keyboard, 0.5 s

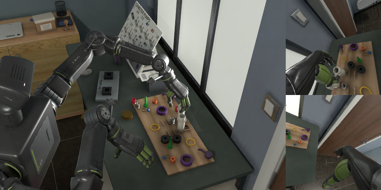R -34 903 716, 0 100 0, 99 0 -15, 96, tips 15 -12 123, 21 106 124, 4 106 125, -13 107 122, -28 104 102. L 152 1010 1090, -1 100 1, -84 -1 55, 42, tips 15 -19 124, 24 -75 125, 6 -76 125, -10 -40 66, -22 -39 59. Base. Camera 1183, 0 65 76, 100 0 0

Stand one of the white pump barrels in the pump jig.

L> d27 f35 w8 e4 z2
